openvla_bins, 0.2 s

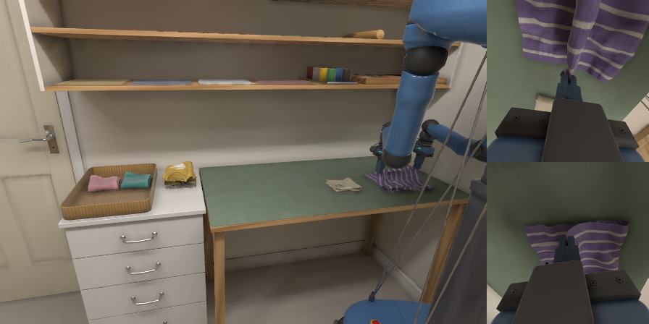R 935 23 1482, -3 90 43, 25 42 -87, 3. L 700 43 1418, -4 90 43, 25 42 -87, 2. Base. Camera 620, 2 -93 -36

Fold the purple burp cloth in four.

126 133 141 118 128 125 0 126 133 140 117 128 127 0 128 128 128
